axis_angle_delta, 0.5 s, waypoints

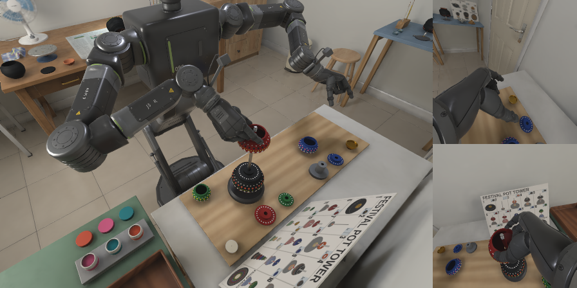R 441 -24 1079, 25 68 -69, 94 -34 0, 42, tips 15 8 125, 14 85 126, 6 45 63, -10 43 56, -22 42 51. L 458 438 996, 73 -13 -67, -18 -98 0, 64, tips 15 7 124, 15 -100 125, 6 -44 74, -10 -40 66, -21 -39 60. Base. Camera 741 -383 1515, -55 41 -73, 61 79 -1

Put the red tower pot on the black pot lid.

right position: 0.0 -0.1 -9.3; rotation: 0.50 -0.28 -0.82 0.1; gripper: 2.6; thumb: 0.0 1.4 -0.1; index: 0.1 -1.4 -0.1; middle: 0.0 0.0 0.0; ring: 0.0 0.0 0.0; little: 0.0 0.0 0.0
left position: 0.0 0.0 0.0; gripper: 6.4; thumb: 0.0 0.0 0.0; index: 0.0 0.0 0.0; middle: 0.0 0.0 0.0; ring: 0.0 0.1 -0.1; little: 0.0 0.0 -0.1
base: 0.0 0.0 0.0
